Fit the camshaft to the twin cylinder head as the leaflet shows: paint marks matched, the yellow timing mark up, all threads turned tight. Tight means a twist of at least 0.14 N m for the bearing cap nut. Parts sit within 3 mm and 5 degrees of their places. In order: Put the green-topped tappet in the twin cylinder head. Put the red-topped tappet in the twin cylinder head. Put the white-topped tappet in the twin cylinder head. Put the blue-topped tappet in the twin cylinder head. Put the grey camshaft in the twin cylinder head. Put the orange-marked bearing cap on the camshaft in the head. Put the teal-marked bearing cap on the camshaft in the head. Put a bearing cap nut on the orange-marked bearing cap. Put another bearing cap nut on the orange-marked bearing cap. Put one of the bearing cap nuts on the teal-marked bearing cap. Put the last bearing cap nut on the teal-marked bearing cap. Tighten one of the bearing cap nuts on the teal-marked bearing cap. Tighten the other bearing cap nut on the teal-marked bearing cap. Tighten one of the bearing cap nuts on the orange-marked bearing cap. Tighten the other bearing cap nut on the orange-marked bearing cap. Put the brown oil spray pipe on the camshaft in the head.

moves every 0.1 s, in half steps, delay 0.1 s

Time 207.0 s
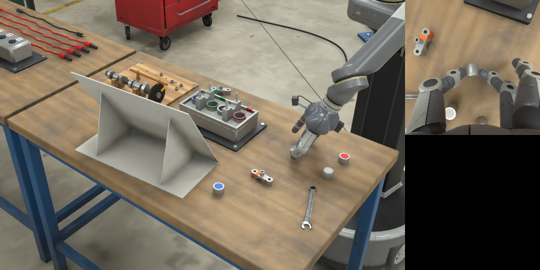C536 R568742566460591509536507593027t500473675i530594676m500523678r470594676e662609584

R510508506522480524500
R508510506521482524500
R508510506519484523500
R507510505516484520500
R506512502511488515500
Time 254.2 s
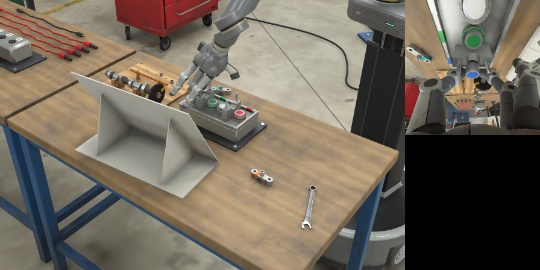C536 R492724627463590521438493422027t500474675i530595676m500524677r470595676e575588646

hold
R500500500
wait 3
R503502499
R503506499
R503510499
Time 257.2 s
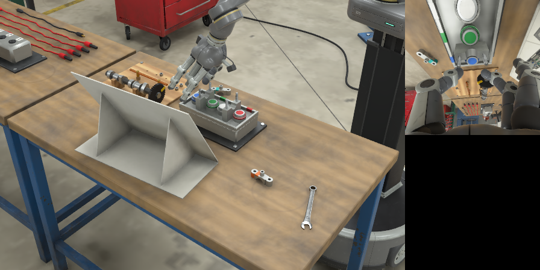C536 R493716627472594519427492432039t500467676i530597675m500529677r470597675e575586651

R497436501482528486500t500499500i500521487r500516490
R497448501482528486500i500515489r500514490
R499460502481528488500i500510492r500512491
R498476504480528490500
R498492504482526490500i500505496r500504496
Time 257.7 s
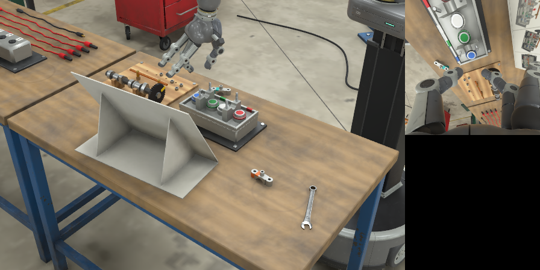C536 R493702627487599507411492455041t500467676i530620661m500531678r470622659e576582662

R499510502486518492500
R500520500491512496500r500501499
R500514500i500501499r500503497
R500504500498502499500r500503497
Rr500505496
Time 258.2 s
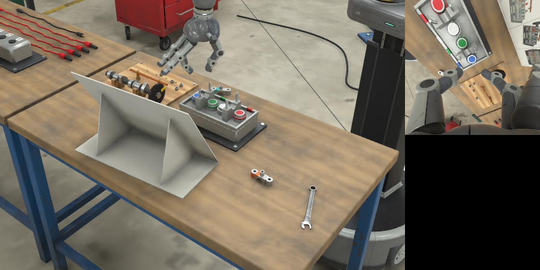C536 R493704627493600500406493468041t500467676i530625657m500531678r470621660e573584666

hold
Rr500505496 B501500499
B509500491
B524500476
R496504500 B538499462
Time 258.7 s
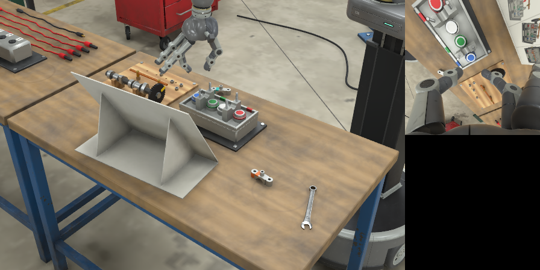C536 R490704629492600499405492470041t500467676i530625657m500531678r470624657e572584667

R494506500 B546498453
B549498452
R501498503 B544498458
B533499467
B518500483
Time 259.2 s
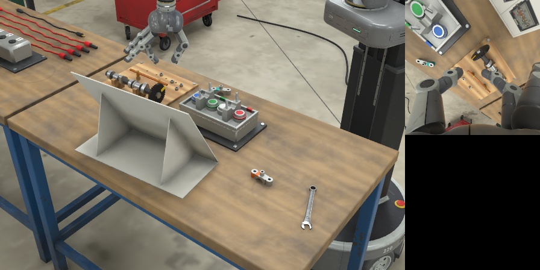C536 R462705646493600501401493487041t500467676i530625657m500531678r470625657e550584669

R505496498
hold
hold
hold
hold
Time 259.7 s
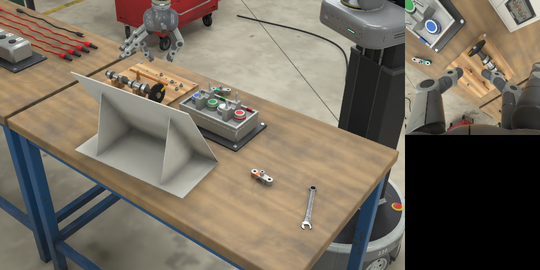C536 R460704647493600501401493488041t500467676i530625657m500531678r470625657e546584670

hold
R500506500496510500500t500504500m500495500
R500514500489522500500
R502518501487528501500t500504500m500495500
R503518499487532501500t500504500
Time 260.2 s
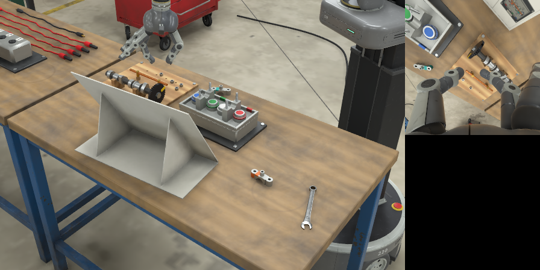C536 R460706647493600497400493500034t500470675i530625657m500527678r470625657e546585671

R503520499484534502500i500499501m500494499r500499501
R503522499483532504500i500500499m500499500r500499500
R502520501485532505500t500503499i500499501m500494498r500499501
R503520499485534505500t500501500i500501499m500502500r500501499
R503520497484534506500
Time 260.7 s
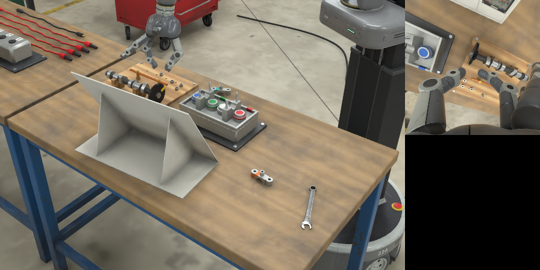C536 R460712646487598486406492533025t500473675i530624657m500521677r470624657e546585675

R503520499486532507500
R503520499487532510500
R503520497487530510500
R503522497491522507500
R502524501496514505500
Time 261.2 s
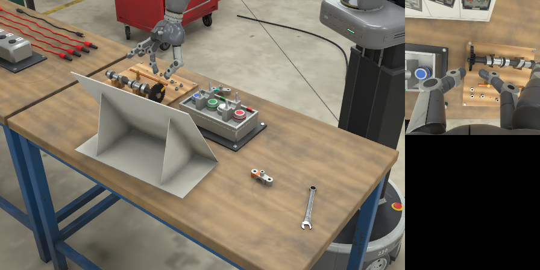C536 R461718646474594479421492561028t500473675i530625657m500524678r470625657e547584678

R500520500
R501510498497502501500
hold
hold
hold
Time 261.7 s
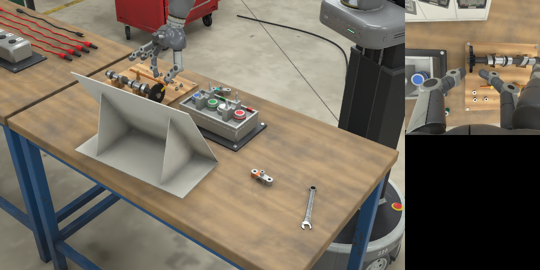C536 R461721646472593478424492564028t500473675i530625657m500524678r470625657e546585678

R500502500
hold
hold
R500520500
R502540501503502499500
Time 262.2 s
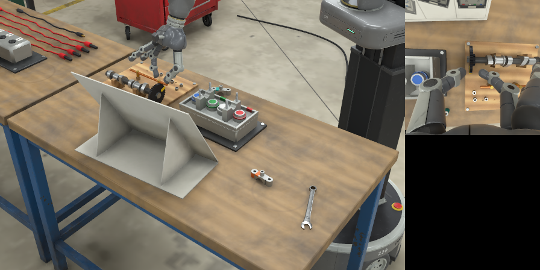C536 R460722646472593478424492564028t500473675i530625657m500524678r470625657e546586679

R502546501
R501538498
R500522500
hold
hold
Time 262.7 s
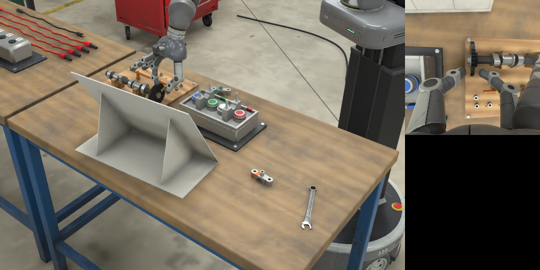C536 R461732646472594480424492565028t500473675i530625657m500524678r470625657e542592677

Rt500503501m500497501
Rt500504501m500496501
Rt500504500m500496500
Rt500505500m500494500
Rt500505500m500494500
Rt500505500m500495500
